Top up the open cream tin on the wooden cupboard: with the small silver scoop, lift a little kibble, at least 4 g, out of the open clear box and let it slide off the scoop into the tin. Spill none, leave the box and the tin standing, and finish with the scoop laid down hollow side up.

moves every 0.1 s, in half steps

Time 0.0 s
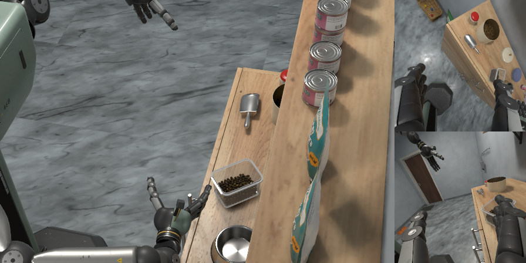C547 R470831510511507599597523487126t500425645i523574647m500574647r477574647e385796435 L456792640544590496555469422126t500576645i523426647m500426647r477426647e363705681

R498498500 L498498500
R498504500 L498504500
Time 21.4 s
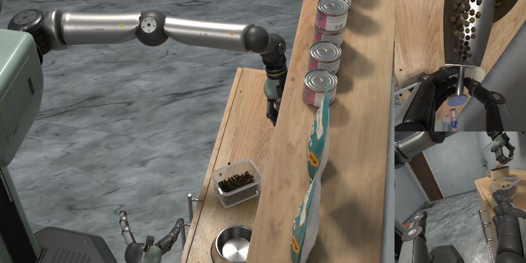C547 R451849497511507599596523487126t500425645i523574647m500574647r477574647e365815423 L548840581522593471597477500010t500514644i523489646m500487647r477486646e452773605

L497490506492498501500
L500482510484494501500
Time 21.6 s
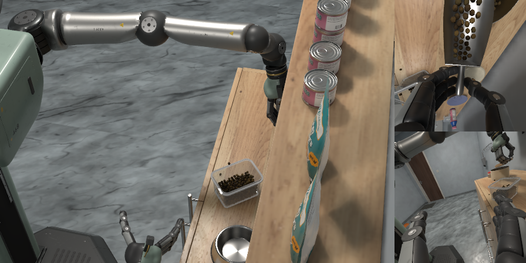C547 R451849497511507599596523487126t500425645i523574647m500574647r477574647e365815423 L548839581522593469597478501010t500514644i523489646m500487647r477486646e452773605

L505474517476492500500
L510470522469492501500
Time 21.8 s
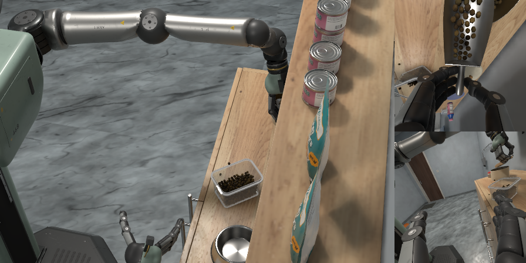C547 R451849497511507599596523487126t500425645i523574647m500574647r477574647e365815423 L549836582522590462597478505010t500514644i523489646m500487647r477486646e453773608

L512468526467492500500
L509470528466490498500e500508547
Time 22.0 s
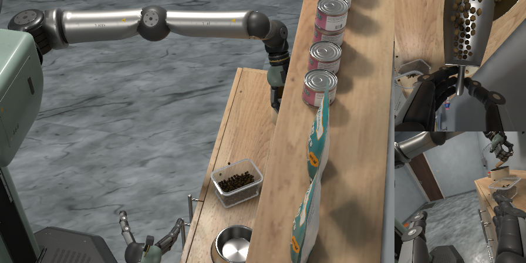C547 R451849497511507599596523487126t500425645i523574647m500574647r477574647e365815423 L551833585523585452597480511010t500514644i523489646m500487647r477486646e453774612

L509470528466490496500e498504560
L509474530467492494500
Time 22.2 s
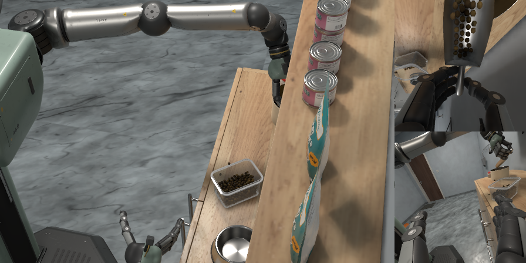C547 R451849497511507599596523487126t500425645i523574647m500574647r477574647e365815423 L552831586526579445597480516010t500514644i523489646m500487647r477486646e453774619

L507476532467492492500
L504480533467490490500
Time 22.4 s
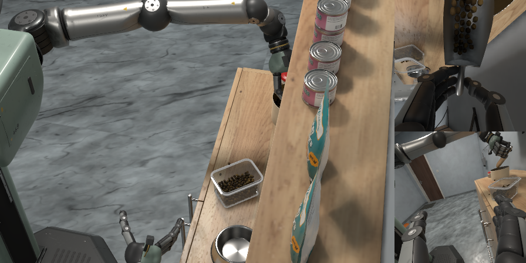C547 R451849497511507599596523487126t500425645i523574647m500574647r477574647e365816422 L554828589529572436596480521010t500514644i523489646m500487647r477486646e452775625

L504482535468490488500
L500486535470490487500
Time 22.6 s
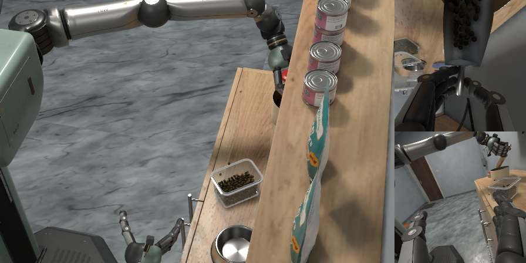C547 R451849497511507599596523487126t500425645i523574647m500574647r477574647e365816422 L555826594535560428594479528010t500515644i523489646m500487647r477486646e451777632

L498488534468490486500e485544560
L494490533468490484500e477558561
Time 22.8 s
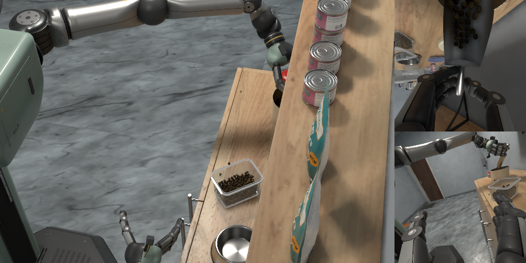C547 R451849497511507599596523487126t500425645i523574647m500574647r477574647e365816422 L556825596540552424592478533010t500515644i523489646m500487647r477486646e449782639

L490494533471490483500t500474488e465574573
L488492534471490481500e455580582
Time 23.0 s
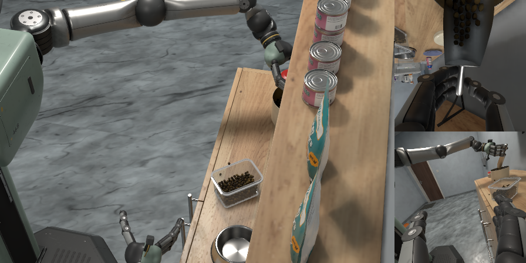C547 R451849497511507599596523487126t500425645i523574647m500574647r477574647e365815423 L556824601546539420589477540010t500515645i523489646m500487647r477486646e446790648

L486492532471490479500
L483494529472490477500
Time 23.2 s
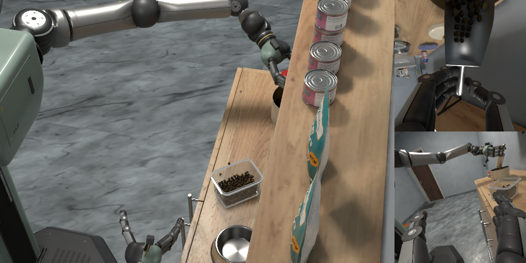C547 R451848497511507599596523487126t500425645i523574647m500574647r477574647e365815423 L555823605552527419585474546010t500516645i523490646m500488646r477487646e440799656

L481498529474488477500t500472486i500516492
L479500527476488477500
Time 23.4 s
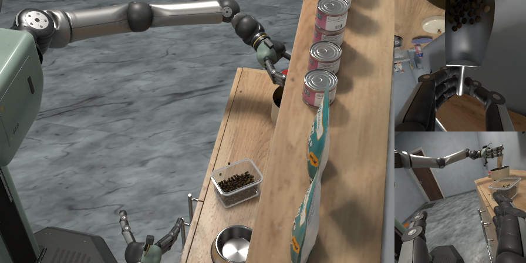C547 R451849497511507599596523487126t500425645i523574647m500574647r477574647e365815423 L553823608557514419581472552010t500516645i523490646m500488646r477487646e434807662

L478502523476488475500
L474504520478488474500
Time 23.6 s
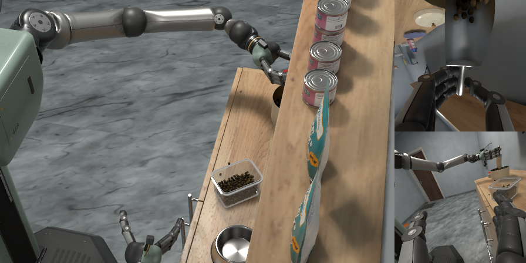C547 R451849497511507599596523487126t500425645i523574647m500574647r477574647e365815423 L552823611562502421576470558010t500516645i523490646m500488646r477487646e428815664

L471508517479488472500
L471508517479488472500
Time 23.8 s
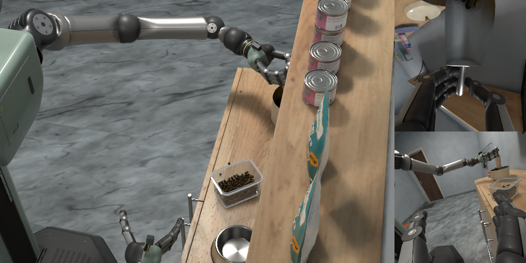C547 R451849497511507599596523487126t500425645i523574647m500574647r477574647e365815423 L549823613565491424570467564010t500516645i523490646m500488646r477487646e422822665

L469512513480488472500
R498498500 L468514511483486471500
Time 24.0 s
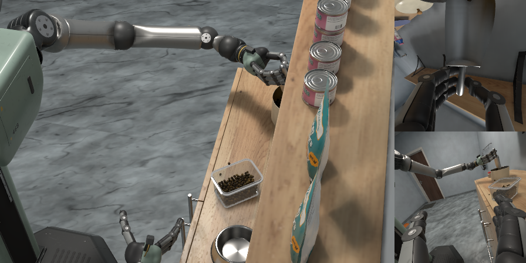C547 R451849497511507599596523487126t500425645i523574647m500574647r477574647e365815423 L546825615566479428563465569010t500516645i523490646m500488646r477487646e418829665

L468516507485486471500
L471518505485486471500
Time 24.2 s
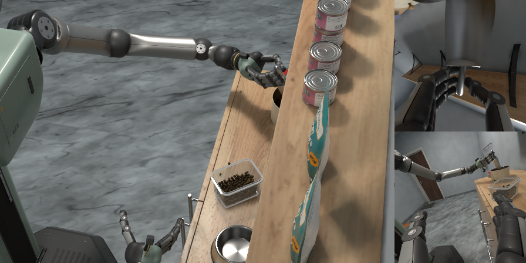C547 R451849497511507599596523487126t500425645i523574647m500574647r477574647e365815423 L543826616567468433556463574010t500516645i523490646m500488646r477487646e414835662

L477516504488488476500
L483512503491490484500
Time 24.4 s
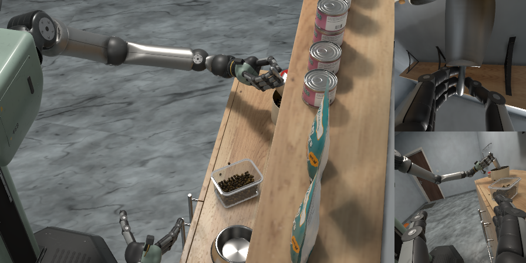C547 R451848497511507599596523487126t500425645i523574647m500574647r477574647e365815423 L541828616567460437550462578010t500516645i523490646m500488646r477487646e411840659

L490504500
L494498499
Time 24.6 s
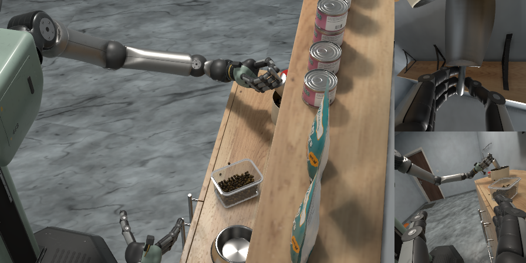C547 R451849497511507599596523487126t500425645i523574647m500574647r477574647e365815423 L539829617567455441546462580010t500516645i523490646m500488646r477487646e410842657

L496496499500500498500
hold
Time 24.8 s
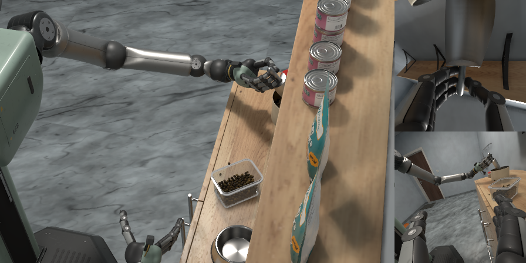C547 R451848497511507599596523487126t500425645i523574647m500574647r477574647e365815423 L539829617567455441545461580010t500516645i523490646m500488646r477487646e410842657

L498498500
hold
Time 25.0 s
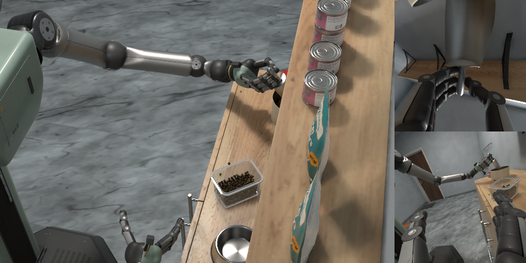C547 R451849497511507599596523487126t500425645i523574647m500574647r477574647e365815423 L539829617566455441545461580010t500516645i523490646m500488646r477487646e410842657

hold
L498496500
L500496498
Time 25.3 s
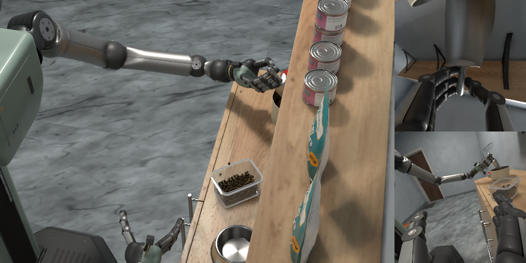C547 R451849497511507599596523487126t500425645i523574647m500574647r477574647e365815423 L539829617566455440545461580010t500516645i523490646m500488646r477487646e411842657

L500496498
hold
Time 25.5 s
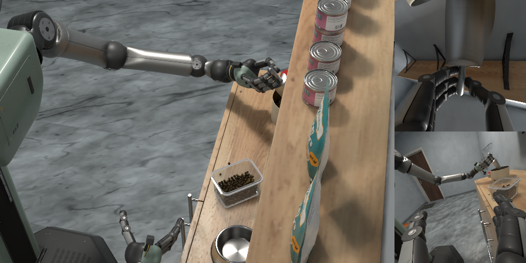C547 R451849497511507599596523487126t500425645i523574647m500574647r477574647e365815423 L540829616566455440545461580010t500516645i523490646m500488646r477487646e411842657

hold
L494480499503504507500
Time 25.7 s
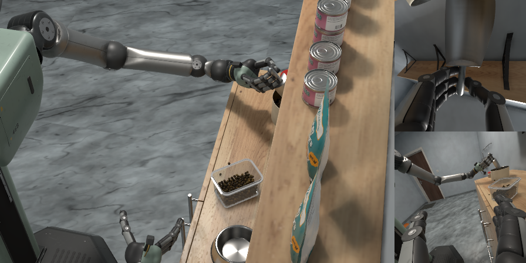C547 R451849497511507599596523487126t500425645i523574647m500574647r477574647e365815423 L540829616566455440545461580010t500516645i523490646m500488646r477487646e411842657

L491464494506508513500
L485450491511512520500
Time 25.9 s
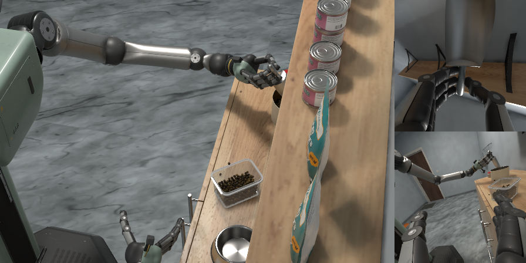C547 R451849497511507599596523487126t500425645i523574647m500574647r477574647e365815423 L539824615567461437551462577010t500516645i523490646m500488646r477487646e410840661

L482448489514516527500
L480456488517518529500
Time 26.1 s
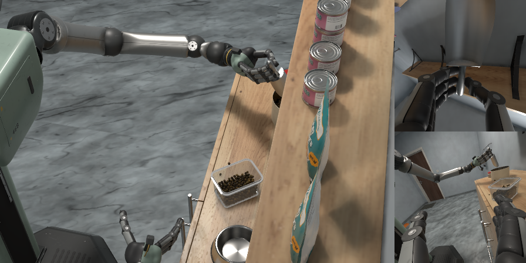C547 R451848497511507599596523487126t500425645i523574647m500574647r477574647e365815423 L537820615567469432557463573010t500516645i523490646m500488646r477487646e409835667

L480472486519518530500
L482480485521516528500
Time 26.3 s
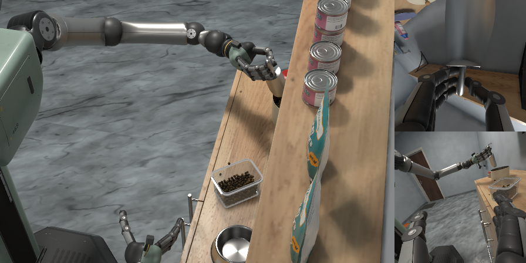C547 R451848497511507599596523487126t500425645i523574647m500574647r477574647e365815423 L535817613564484425568466565010t500516645i523490646m500488646r477487646e409829672

L482484485521516528500t500471485i500515493m500518491r500518491
L480488484524516526500
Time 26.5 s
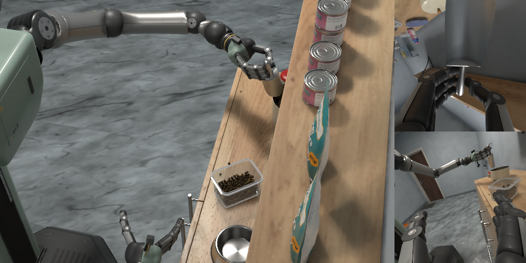C547 R451849497511507599596523487126t500425645i523574647m500574647r477574647e365815423 L534816611562494422573468560010t500516645i523490646m500488646r477487646e410823676

L480492484526516527500
L482496485526514525500
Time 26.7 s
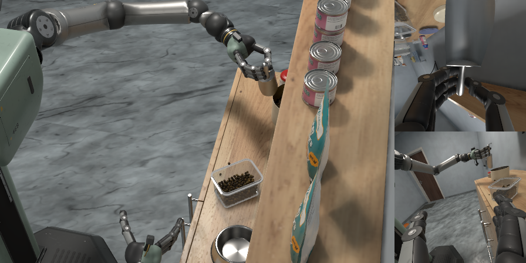C547 R451848497511507599596523487126t500425645i523574647m500574647r477574647e365815423 L532816609557507418579470553010t500516645i523490646m500488646r477487646e413816678

L482496485526514523500
L480502484529514521500
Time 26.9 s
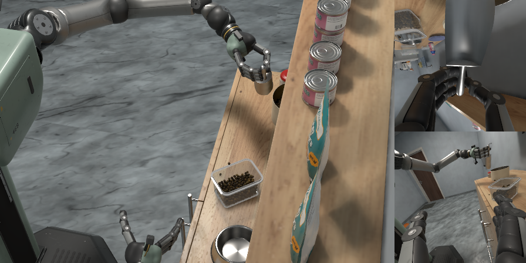C547 R451849497511507599596523487126t500425645i523574647m500574647r477574647e365815423 L530816608552520417584473546010t500516645i523490646m500488646r477487646e416810678

L482506485531514522500
L481514482531512520500
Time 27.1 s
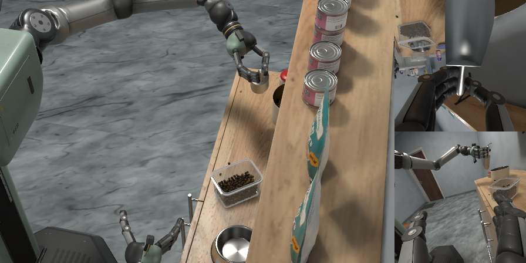C547 R451849497511507599596523487126t500425645i523574647m500574647r477574647e365815423 L528818606544536418589476537010t500516645i523490646m500488646r477487646e420805677

L481520482533512518500
L481532482534512516500
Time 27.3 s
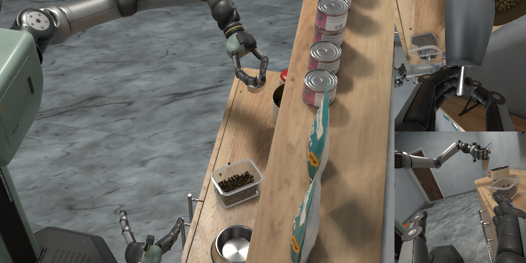C547 R451849497511507599596523487126t500425645i523574647m500574647r477574647e365815423 L526821604538549422592477531010t500516645i523490646m500488646r477487646e424801675

L481540480534514512500
L481550480537512510500
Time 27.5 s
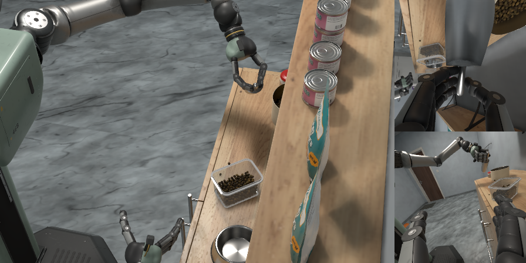C547 R451849497511507599596523487126t500425645i523574647m500574647r477574647e365815423 L525825603533557425594478525010t500516645i523490646m500488646r477487646e429798671

L481554480537512510500e537472464
L479562480537512509500e532468469
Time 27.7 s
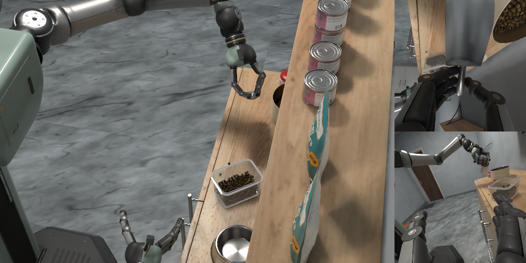C547 R451849497511507599596523487126t500425645i523574647m500574647r477574647e365815423 L522833601527571434596479516010t500516645i523490646m500488646r477487646e432795668

L481566482537512507500e526470470
L479570480538510503500e529474471
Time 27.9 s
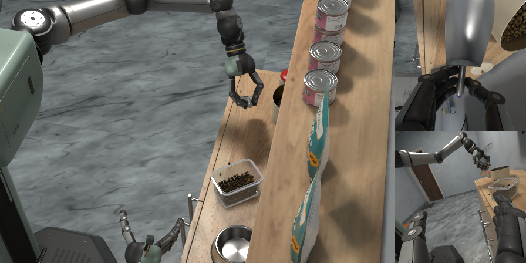C547 R451849497511507599596523487126t500425645i523574647m500574647r477574647e365815423 L520842599522580444597479509010t500516645i523490646m500488646r477487646e435792666

L479570480538510501500e526480468
L479566480537512498500e527488464
